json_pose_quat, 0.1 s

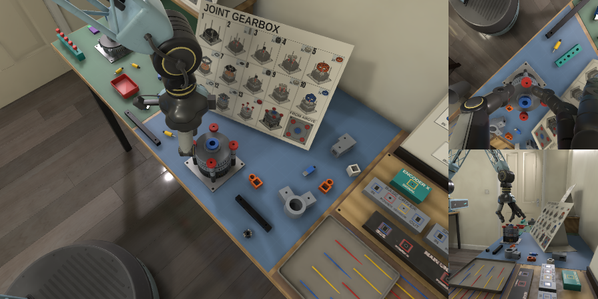R 602 -221 145, 0 0 -100, 83 55 0, 32, tips 0 -29 176, 30 122 159, 0 26 178, -30 125 157. Camera 333 -524 746, 41 31 -86, 58 -81 -2
{"arm": {"position": [0.602, -0.221, 0.145], "rotation": [0.000, -0.474, -0.881, 0.000], "gripper": 0.032, "thumb": [0.000, -0.029, 0.176], "index": [0.030, 0.122, 0.159], "middle": [0.000, 0.026, 0.178], "ring": [-0.030, 0.125, 0.157]}}

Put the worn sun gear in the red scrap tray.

{"arm": {"position": [0.582, -0.273, 0.159], "rotation": [0.000, -0.342, -0.940, 0.001], "thumb": [0.000, -0.030, 0.176], "index": [0.030, 0.125, 0.156], "middle": [0.000, 0.027, 0.178], "ring": [-0.030, 0.124, 0.157]}}
